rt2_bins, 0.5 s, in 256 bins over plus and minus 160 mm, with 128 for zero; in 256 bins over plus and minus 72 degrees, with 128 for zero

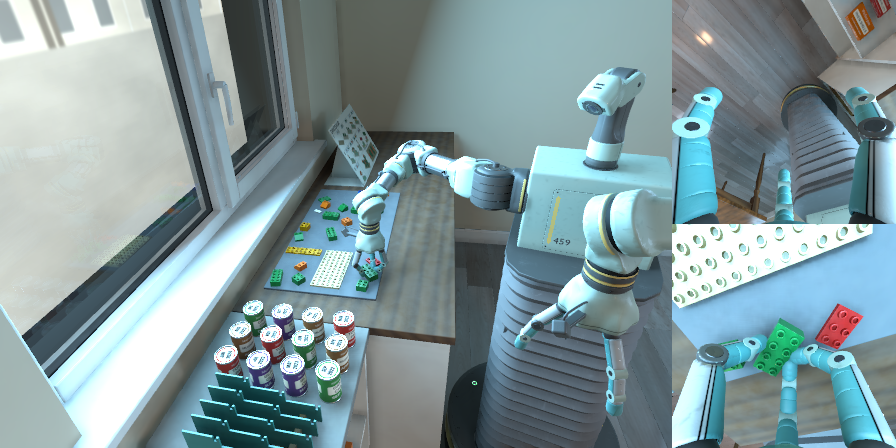R 78 -544 31, 0 0 -100, -80 60 0, 22, tips 0 -29 147, 7 12 141, -7 12 142. L 511 -15 319, 0 0 -100, 0 -100 0, 142, tips 0 82 147, 71 -41 147, -71 -41 147. Base. Camera 1050 -119 841, -75 -42 -51, -45 89 -7

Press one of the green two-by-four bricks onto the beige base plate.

0 124 110 155 128 126 142 242 128 127 129 126 131 127 130 130 127 128 128 128 128 128 128 0 128 128 128 128 128 128 128 128 128 128 128 128
